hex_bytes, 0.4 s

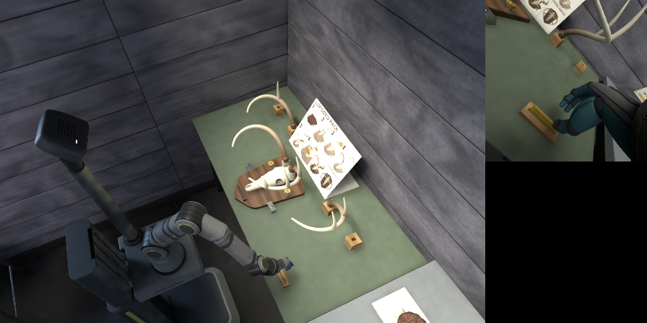R 32 1372 493, 0 100 -1, 92 0 39, 24, tips 12 21 104, 20 58 105, 5 57 105. Base. Camera 1460, -7 79 61, 100 9 0

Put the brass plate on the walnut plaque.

8007FD9C68007FD81DB21800800800800800800800800800800800800
